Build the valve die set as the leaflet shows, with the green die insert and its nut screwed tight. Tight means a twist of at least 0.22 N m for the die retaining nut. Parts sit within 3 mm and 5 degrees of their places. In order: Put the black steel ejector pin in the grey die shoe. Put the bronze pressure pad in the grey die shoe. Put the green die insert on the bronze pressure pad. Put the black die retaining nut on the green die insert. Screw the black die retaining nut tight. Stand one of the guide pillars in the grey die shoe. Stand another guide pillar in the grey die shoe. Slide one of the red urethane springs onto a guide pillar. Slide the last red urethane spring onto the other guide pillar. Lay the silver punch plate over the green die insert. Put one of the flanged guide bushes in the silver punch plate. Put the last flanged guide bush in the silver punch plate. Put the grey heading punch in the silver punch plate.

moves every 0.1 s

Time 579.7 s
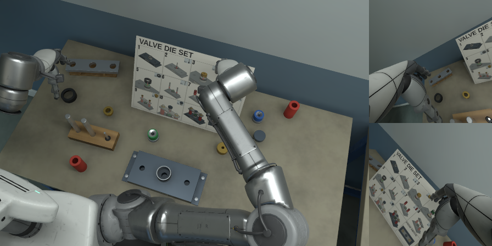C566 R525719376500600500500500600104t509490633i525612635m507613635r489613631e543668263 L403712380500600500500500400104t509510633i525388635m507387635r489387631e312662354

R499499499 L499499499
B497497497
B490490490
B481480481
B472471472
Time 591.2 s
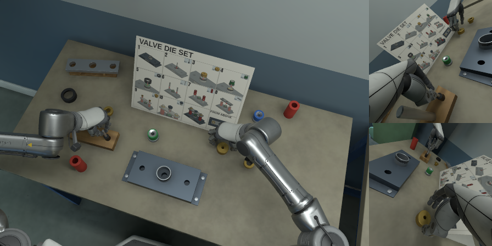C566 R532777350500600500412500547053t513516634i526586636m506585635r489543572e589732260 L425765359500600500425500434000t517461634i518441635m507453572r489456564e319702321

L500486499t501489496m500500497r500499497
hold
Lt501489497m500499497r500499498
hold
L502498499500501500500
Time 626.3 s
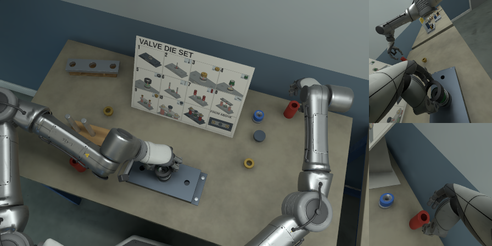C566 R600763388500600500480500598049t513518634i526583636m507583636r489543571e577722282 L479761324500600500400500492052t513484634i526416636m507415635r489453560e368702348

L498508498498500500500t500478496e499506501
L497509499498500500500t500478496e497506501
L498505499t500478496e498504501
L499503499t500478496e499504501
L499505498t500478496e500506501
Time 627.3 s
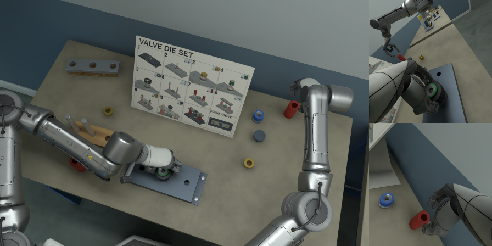C566 R600763388500600500480500598049t513518634i526583636m507583636r489543571e577722282 L479769323500600498400500492052t513484634i526416636m507415635r489453560e368708348

L499503499t499478496
L499502499t499477496
L499501499t499477496
Lt499477496
Lt499477496
Lt499477496
L498500499500509500500t499477496
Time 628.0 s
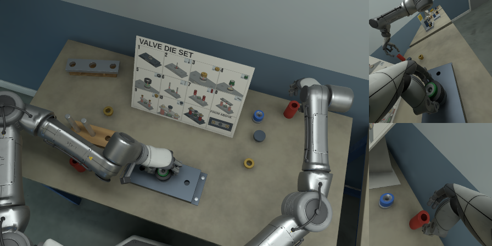C566 R600763388500600500480500598049t513518634i526583636m507583636r489543571e577722282 L479770323500600498400500492052t513484634i525416635m507416635r489453560e368709348

L498501499500526500500t499477496
L498501499500537499500t499478496e508465497
L499500500500540499500t499477496e513480500
L499501500500539499500t499478496e516510504
L498501500499542499500t499478496
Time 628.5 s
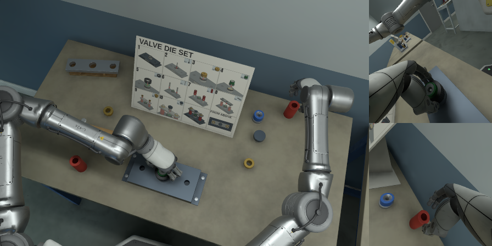C566 R600763388500600500480500598049t513518634i526583636m507583636r489543571e577722282 L479770323500600499414501551052t513484634i525416635m507416635r489453560e372702348

L499500500499547500500t499478496
L499500499500549500500t499478496
L499500499500550499500t499479496i499513498m500511497
L499500499499550499500t499479496e548517500
L499500499500550500500t498479496
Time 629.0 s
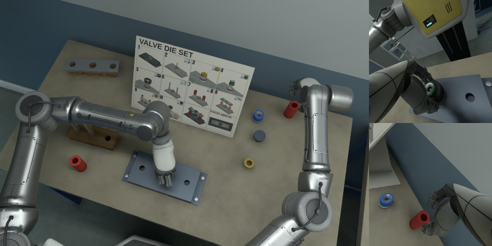C566 R600763388500600500480500598049t513518634i526583636m507583636r489543571e578722282 L479770323502600498486503599052t513483634i526415635m507415635r489453560e391714350

L499500499500550500500t498479496e551505495
L499500499500550500500t498479496
L499500499501550500500t498478496e546486490
L499500499501550500500t498478496e544460486
L499500499501550500500t498478496e541445481
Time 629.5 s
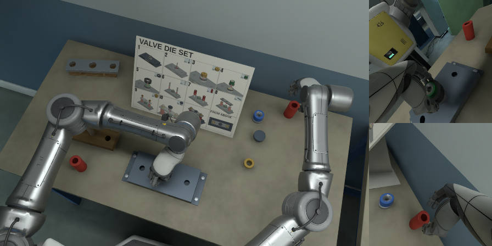C566 R599763388500600500480500598049t513518634i526583636m507583636r489543571e578722282 L479770323501600497571501571052t513484634i526415635m507415635r489453560e414707346

L499499500501550500500t498478496e537447478
L498499500501550500500t498478496e527466482
L499500500501550499500t498479496i499512498m500510498e519478486
L499500500500537499500t499490499i500506500m500505499e512482489
L499500500501518500500t500501500i500500501m500501500
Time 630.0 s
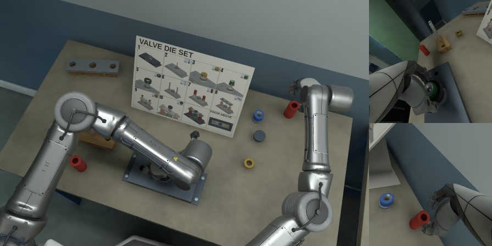C566 R600763388500600500480500598049t513518634i526583636m507583636r489543571e577722282 L479770323500600497600500493052t513484634i526415635m507415635r489453560e426688338

L499500500501505500500i500499500m500499500
Lm500499500
Lt500501500i500499499m500499500
Li500498500m500499500
Lt499505500i500495500m500495500r500501501
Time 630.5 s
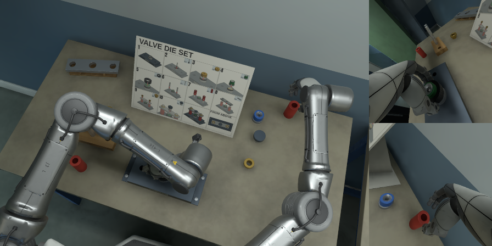C566 R600763388500600500480500598049t513518634i526583636m507583636r489543571e577722282 L479771323500600497599500488058t513486634i526412635m507413635r489453560e427687338

Lt499504500m500495500r500502505
Lt500503500m500497500r500501506
Lr500501506
L499499500501500500500r500501506
L499498500502495500500
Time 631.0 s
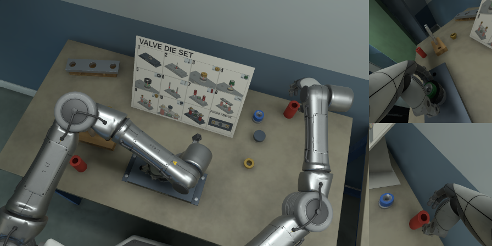C566 R600763388500600500480500598049t513518634i526583636m507583636r489543571e577722282 L479771324500600498599500489065t512490634i526409635m507409635r489456569e427687337

L499499499502476500500r500501503e501501500
L499499499501456500500
L499499500500448500500e490504506
L498499500500447500500
L498499500500446500500e477499509
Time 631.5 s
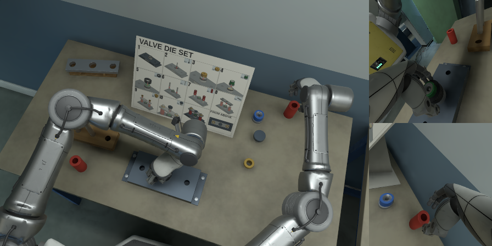C566 R600763388500600500480500598049t513518634i526583636m507583636r489543571e577722282 L479771324499600501575500566065t512490634i526409635m507409635r489457571e423687339

L498499499499445499500
L499498499499446499500
L498499500499447499500e455507514
L498499500500446499500e449509513
L498499499500446499500
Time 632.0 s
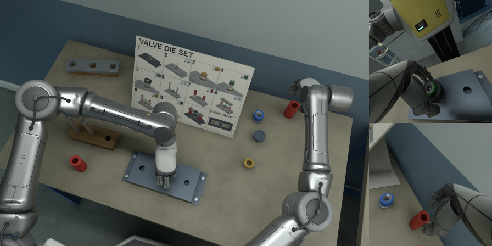C566 R600763388500600500480500598049t513518634i526583636m507583635r489543571e578722282 L479771324499600501483499599065t512490634i526409635m507409635r489457571e401687345

L498499499499446498500e460478497
L499498498499446498500
L499498498500446498500
L499498498500451498500t500497500i500503500m500502500
L499497498500471498500t501495500i500506500m500505500
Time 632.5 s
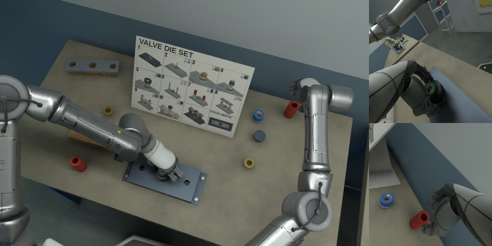C566 R600763388500600500480500598049t513518634i526583636m507583636r489543571e578722281 L479770324499600500411500545063t512489634i526410635m507410635r489457571e392663336

L498498499501490499500t501495500m500505500
Lt500499500i500505500m500505500
Lt500501500i500505500m500505500
L499499499t500500501i499500500m500501500
Lt500491500i499504500m500504499r500500499
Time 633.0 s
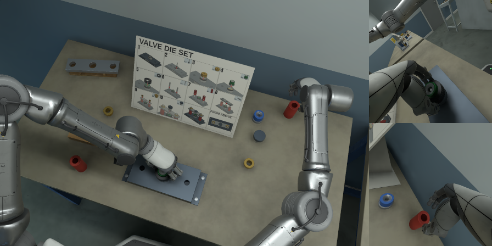C566 R600763388500600500480500598049t513518634i526583636m507583635r489543571e577722282 L479770324500600500409500542057t512487634i526414635m507414636r489457571e395658332

Lt501482498i499508499m500507498r500500497
L499500499500503500500t501477496i499511498m500510497
L499500498500521500500t501479496r500500497
L499500499500540500500t501477496i499512499m500512498r500500497e474576541
L497499501499550500500t502475496m500509499r500500497e494574533
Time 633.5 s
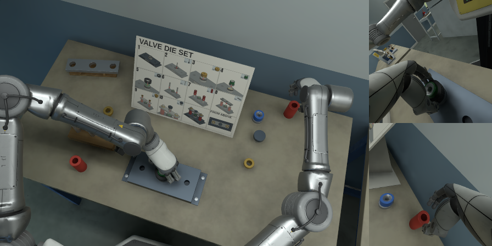C566 R599763388500600500480500598049t513518634i526583636m507583636r489543571e577722282 L479771324500600501432499574052t513483634i526415635m507416635r490456566e388674341

L498499500499553500500t501477496i499512499r500500497
L499500499499554500500t501480496i499514498m500513497r500499497e535544512
L499500499500555501500t501480497r500499497
L499500500500554501500t501480497r500499497e548521498
L498500500501554501500t501479496
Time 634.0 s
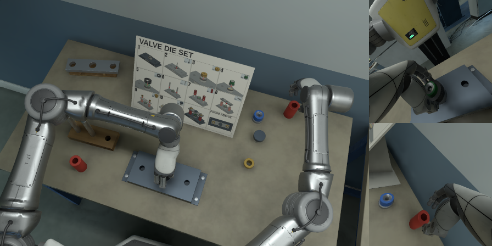C566 R600763388500600500480500598049t513518634i526583636m507583636r489543571e578722281 L479770323501600499526501597052t513483634i526415635m507415636r489455562e404695347

L498500500501554501500t501479496r500499498e545509491
L498500501501554501500t501479496r499498499
L499499501501554501500t501479496e536497487
L499499501502554500500t501479496e533483484
L499499501502554500500t500479496e527473482
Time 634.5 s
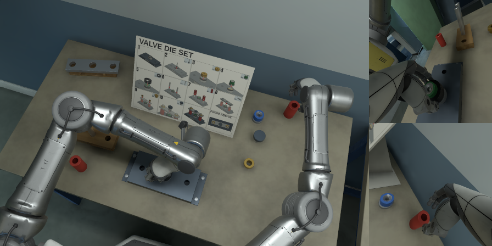C566 R600763388500600500480500598049t513518634i526583636m507583635r489543571e577722282 L479771323501600499596500529052t513483634i526415635m507415635r489453560e423694341

L499499502501551500500t500483498i499511499m500510498e518480487
L499499502501534501500t500493499i500504499m500504499
L499499502502513500500t500499500i500499500m500499500
L499499501501503499500t500500499
Lt500499500i500498500m500499500
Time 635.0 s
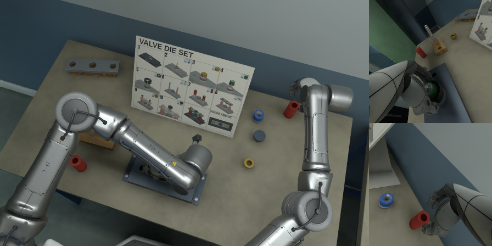C566 R600763388500600500480500598049t513518634i526583636m507583636r489543571e577722282 L479771324500600499599500488056t513486634i526414635m506413636r489453560e427689338

Lt500499500m500499500
L499499499t500501500i500497500m500498500
Lt499505500i500495500m500494500r500501503
Li500496500m500495500r500501505
Lt499503500i500498500m500498500r500501506
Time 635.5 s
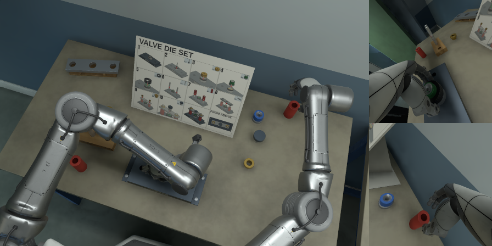C566 R600763388500600500480500598049t513518634i526583636m507583635r489543571e577722282 L479771324500600500599500488064t512489634i526409635m506408636r489454563e427689338

L499499499500488500500r500501506
L499499499500467500500t500499500r501501505e499503501
L498500499500452500500r501502504
L498499500500447500500e486503507
L498499500500446500500r500501502
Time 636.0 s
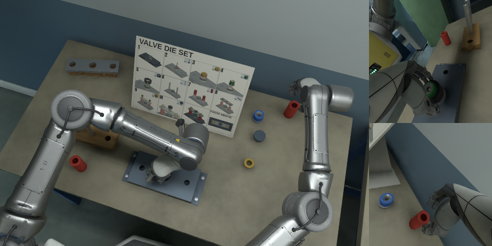C566 R600763388500600500480500598049t513518634i526583636m507583636r489543571e577722282 L479771324500600501582500557064t512489634i526409635m506409636r490457571e423689340

L498499499500445500500e474500510
L498500499499446499500e468497510
L499499500499447499500
L498499500499446499500e455501511
L498499499500446499500e450501509
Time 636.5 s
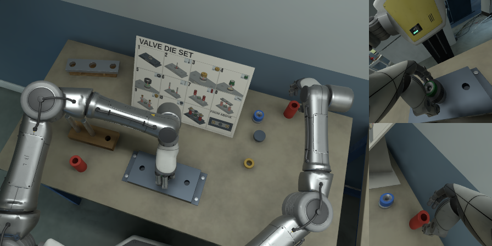C566 R600763388500600500480500598049t513518634i526583636m507583636r489543571e578722282 L479771324499600501495499600064t512489634i526409635m506409636r489457572e405687345

L498499499500446498500
L498499498499446498500
L498499498499446498500
L499499497500447499500e501436470
L499498497500459498500t501497500i500504500m500504500
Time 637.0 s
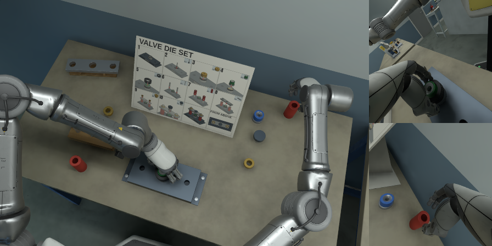C566 R599763388500600500480500598049t513518634i526583636m507583636r489543571e578722281 L479771324499600500414499551064t512489634i526409635m506409636r489457572e391668338

L499497499501479498500t501495500i500505500m500505500
Li500505500m500505500
L497500500500499500500t500499500i500505500m500505500
Lt500501500i500505500m500506500
Lt499500500i499500500m500501500
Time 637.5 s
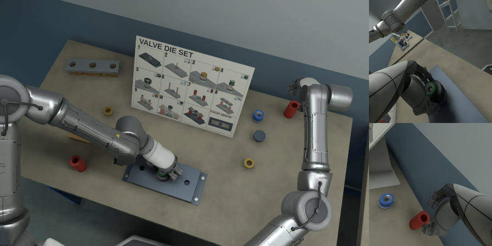C566 R599763388500600500480500598049t513518634i526583636m507583636r489543571e577722282 L479771324500600500409500541056t512487634i526414635m506415636r489457572e395658332

Lt500491500i499504500m500504499r500500499
L498499499500503500500t501483498i499507499m500507497r500500497
L498500499500520500500t502477497i499511499m500510497
L498500499500539500500t501478496r500500497e475573541
L498500501500549500500t502476496i500510499m500510498r500500497e494573534
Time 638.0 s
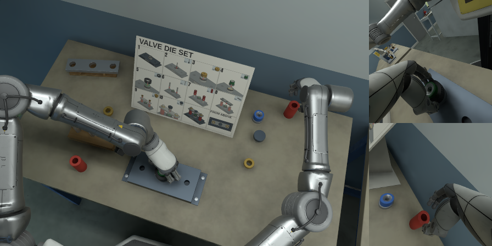C566 R599763388500600500480500598049t513518634i526583636m507583635r489543571e577722282 L479771324500600501431499573052t513484634i525415636m506415635r489457568e388673341

L499500500499553500500t501478496i499512498r500500497e517560522
L499500500499554500500t501480497m500513497r500500497e533544512
L499500500500554500500t501480497r500499497
L499500500500554501500t501480497r500499497e547523499
L499500500500554501500t500480496r500499497e549514494
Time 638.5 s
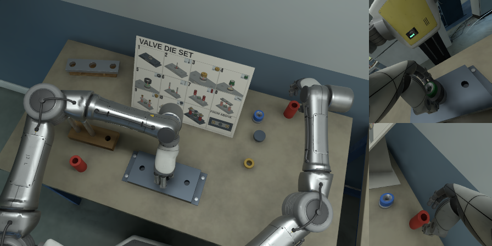C566 R600763388500600500480500598049t513518634i526583636m507583636r489543571e578722281 L479771323501600499514500599052t513483634i525415635m506415635r489456564e403695347

L499500500501554501500t500480496r500499497
L499500501501555501500t500480496e541506489
L499500501501554501500t500480497r500499499
L499499501502554501500t500480497r500498499e532487485
L499499501502554500500t500480497e529470481
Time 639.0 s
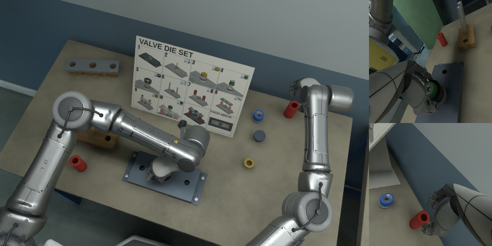C566 R600763388500600500480500598049t513518634i526583636m507583636r489543571e577722282 L479771323500600499595500531052t513483634i525415635m506415635r489454560e422695342

L499499501502553500500t500483498i500511499m501511498e521474484
L499499501501537501500t500493499i500505499m500505499r500501500
L499499502501516500500t500499500i500499500m500499500
Lt500500499
Lt500500499i500498500m500499500
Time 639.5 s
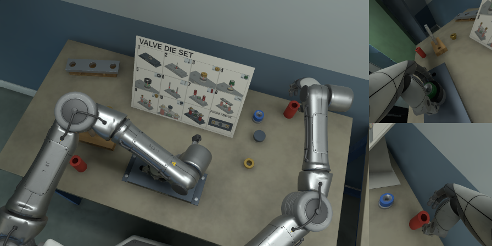C566 R600763388500600500480500598049t513518634i526583636m507583636r489543571e577722282 L479771324500600499599500488056t513486634i525414635m506413635r489454560e427689338

Lt500499500m500499500
L499499498t500501500i500497500m500498500
Lt499505501i500495500m500495500r500501503
Li500496500m501495500r500501506
Lt500503500i500498500m501498500r500501506
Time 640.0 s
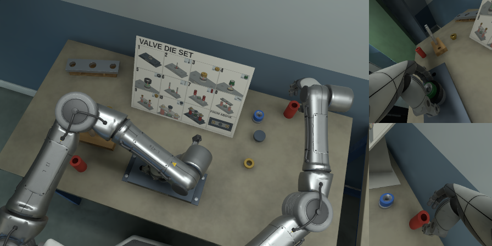C566 R600763388500600500480500598049t513518634i526583636m507583636r489543571e577722282 L479771324500600500599500488066t512491634i525409635m506408635r489455564e427689338

L499499500500493500500m501500500r500501506
L499499500500473500500t500499500r500501505
L498500499500455500500r500501504e495505504
L498500499500448500500e488503506
L499499499499447500500r500500501e482502508
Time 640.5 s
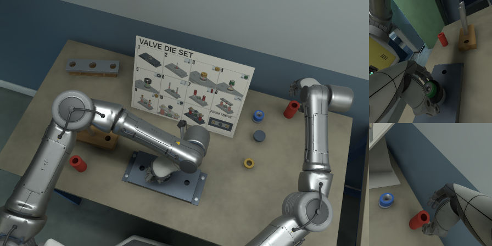C566 R600763388500600500480500598049t513518634i526583636m507583636r489543571e577722282 L479771324500600501590500543065t512490634i525409635m507409635r489457571e424689339

L498499499499446499500e475500510
L498499499500446499500e469497510
L498499500499446499500
L498499500499446499500e456503512
L498499499499446499500e451504511
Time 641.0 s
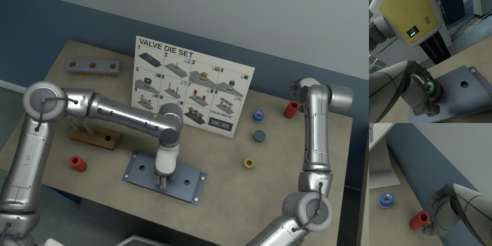C566 R600763388500600500480500598049t513518634i526583636m507583635r489543571e578722282 L479771324499600501512499599065t512490634i525409635m507409635r489457571e406687344

L499499499499446499500e451500507
L499499499500446499500
L499498498500446498500e471463488
L499498497500446498500e493440474
L499498497500453498500t500498500i500503500m500502500
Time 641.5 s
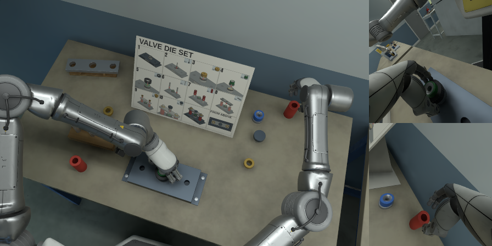C566 R600763388500600500480500598049t513518634i526583636m507583636r489543571e578722281 L479771324499600500417499555065t512490634i525409635m507409635r489457571e390671340

L498498498500473498500t501496500i500505500m500505500
L498498500500490499500t501496500i500505500m500505500
L497500501500498499500t500501500i500505500m500505500
Lt500501500i500505500m500505500
Li500501500m500505500
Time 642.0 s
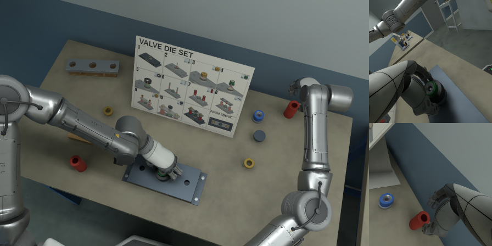C566 R599763388500600500480500598049t513518634i526583636m507583636r489543571e577722282 L479771324500600499409501541058t512488634i526413635m507414636r489457571e394659333

Lt500493499i500503499m500503499
Lt501484498i499507499m500506498r500500497
L498499498500505500500t502477497i499511499m500509497
L499500498500525500500t501479497m500510497r500500497e480547529
L499500499501544500500t501478497i499512499m500511498r500500497
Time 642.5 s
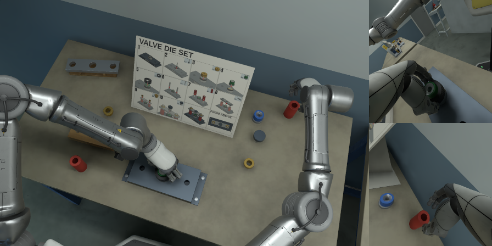C566 R600763388500600500480500598049t513518634i526583636m507583636r489543571e577722282 L479771324500600500422500563052t513485634i525416635m506417635r489456568e390667337

L498499500500552500500t501477497r500500497e498575533
L498500500499554500500t501478497m500511498r500500497e521558520
L498500499499554501500t501480497i499514498m500513497r500499497
L498500499500554501500t500481497r500499497e544529503
L498500500500554501500t500480497r500499497e547519497
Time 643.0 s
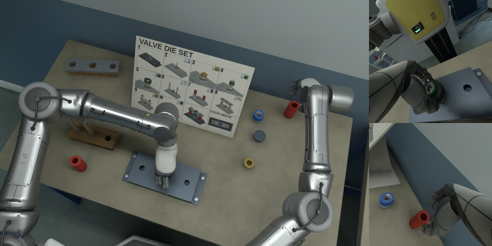C566 R600763388500600500480500598049t513518634i526583636m507583636r489543571e578722281 L479771323501600500511500599052t513483634i526415636m506416636r489455563e400694347

L498500500500554501500t500480496e546513493
L498500501501554501500t500480496r500499498e545508490
L498500501501554501500t500480496
L498499501501553501500t500480497r500498499e534499488
L498499502501553500500t500480497e530484485
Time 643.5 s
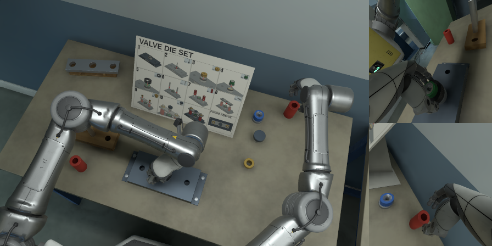C566 R600763388500600500480500598049t513518634i526583636m507583636r489543571e577722282 L479771323500600498590500544052t513483634i526415636m506416636r489454560e420697343

L499499502502554500500t500480497m501512497e526473482
L499499502502549500500t500486498i499509499m501509498e517480487
L499499502501530500500t500496500i500502500m500502500
L499499503501511500500t500500499i500499500m500499500r500501500
Lt500501500
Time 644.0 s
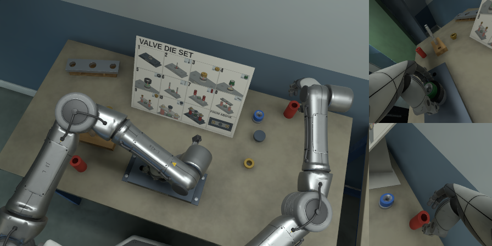C566 R599763388500600500480500598049t513518634i526583636m507583636r489543571e577722282 L478771324499600499599501488056t513486634i526414636m505414636r489454560e427689338

Li500498500m500499500
Li500498500
L499499498t500502500i500496500m500498500
Lt499505500i500495500m501494499r500501504
Li500497500r500502506
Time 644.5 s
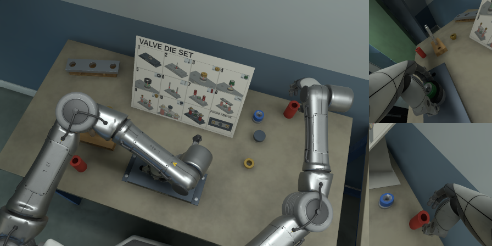C566 R600763388500600500480500598049t513518634i526583636m507583635r489543571e577722282 L479771324500600500599500488061t512488634i526410636m506411636r489454561e427689338

Lt500502500m501497500r500503507
L499499499500490500500r500501506
L498499499500469500500t500499500m500501500r500500505e499501501
L498499499500453499500m500501500
L499499500500447499500e486503507
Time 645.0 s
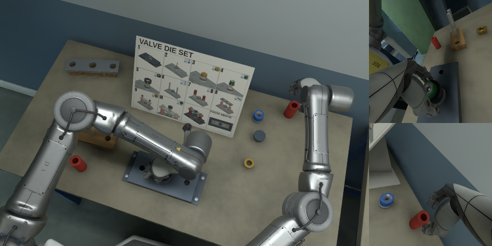C566 R600763388500600500480500598049t513518634i526583636m507583636r489543571e577722282 L479771324500600500593500537065t512490634i526409636m506408635r489456571e426689339

L498500500499446500500r500500501
L498499499499446500500e475501510
L498499499499446499500e469494509
L499499499500446499500
L498499499500446499500e454503512
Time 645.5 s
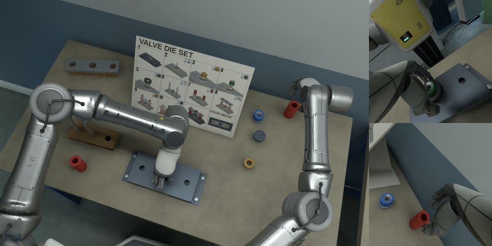C566 R600763388500600500480500598049t513518634i526583636m507583636r489543571e578722281 L479771324499600501518499598064t512490634i526409636m507409636r489456571e411686343

L498499500499446499500e448508512
L498499500499445499500
L498499499499446498500
L499498498500447498500e474460486
L499499496500446499500e500437471
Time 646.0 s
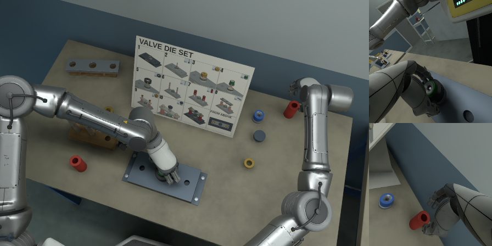C566 R599763388500600500480500598049t513518634i526583636m507583635r489543571e578722281 L479771324499600500433499575064t512490634i526409636m507409636r489456571e390677342

L499498497500456498500t500497500i500503500m500503500e518436465
L498497499500477498500t501495500i500505500m500505500
Lm500505500
Lt500501500i500505500m500505500
Lt500501500i500505500m500505500
